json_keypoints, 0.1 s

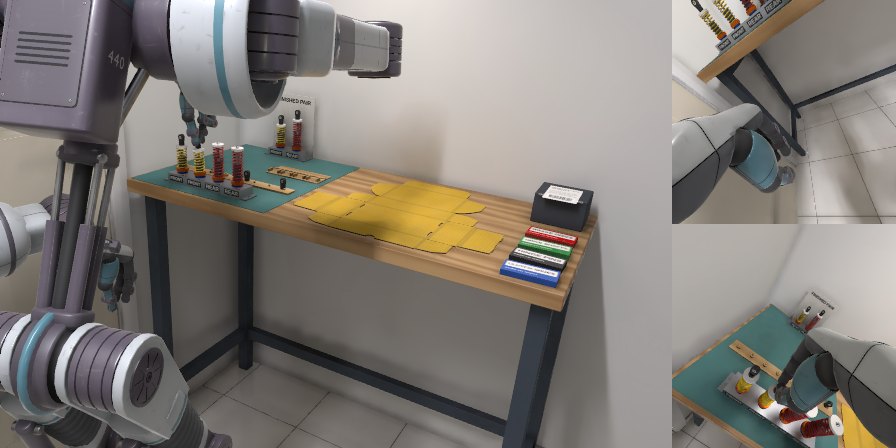R 612 116 980, 0 1 -100, 97 -23 -1, 0, tips 21 43 153, 25 69 155, 9 56 79. L 274 170 688, 0 0 -100, -100 0 0, 20, tips 22 -38 153, 30 -78 154, 6 -78 154. Base. Camera -753 -479 1333, 92 16 -36, 19 -98 6
{"right": {"points": [612.6, 114.5, 1100.5, 602.5, 118.2, 980.5, 621.9, 113.6, 980.4], "thumb": [20.7, 42.9, 153.1], "index": [24.6, 69.3, 155.0], "middle": [8.6, 55.8, 79.5]}, "left": {"points": [273.8, 170.0, 807.8, 254.0, 170.1, 687.8, 293.7, 170.2, 687.8], "thumb": [21.5, -38.0, 153.3], "index": [29.7, -77.7, 154.4], "middle": [6.0, -78.4, 154.3]}, "base": [0.0, 0.0, 0.000]}

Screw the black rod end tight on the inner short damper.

{"right": {"points": [611.5, 114.5, 1101.4, 602.0, 117.6, 981.4, 621.6, 112.3, 981.5], "thumb": [21.1, 42.4, 153.0], "index": [24.1, 69.7, 154.9], "middle": [8.6, 55.8, 78.8]}, "left": {"points": [273.4, 168.8, 808.4, 253.4, 169.0, 688.4, 293.6, 169.1, 688.5], "thumb": [21.7, -37.7, 153.4], "index": [29.7, -78.4, 154.5], "middle": [6.0, -78.8, 154.4]}}
